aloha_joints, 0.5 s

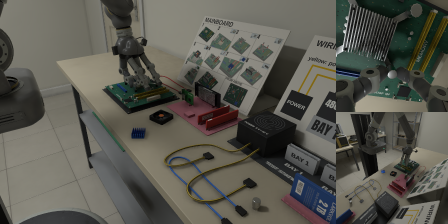R joints -33 25 -13 119 -18 44 88, 504 128 59, 6 -16 -99, 30 -94 17, 11, tips 0 -19 175, 30 106 171, 0 16 178, -30 105 171. Torso joints 699. Camera 143 -760 434, 44 76 -47, 86 -51 -2
[-0.583, 0.429, -0.232, 2.077, -0.322, 0.763, 1.537, 0.07, 0.000, -0.019, 0.175, 0.030, 0.106, 0.171, 0.000, 0.016, 0.178, -0.030, 0.105, 0.171, 0.699]

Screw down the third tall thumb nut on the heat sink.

[-0.579, 0.431, -0.230, 2.072, -0.325, 0.770, 1.554, 0.11, 0.000, -0.023, 0.176, 0.030, 0.108, 0.169, 0.000, 0.019, 0.178, -0.030, 0.108, 0.170, 0.699]
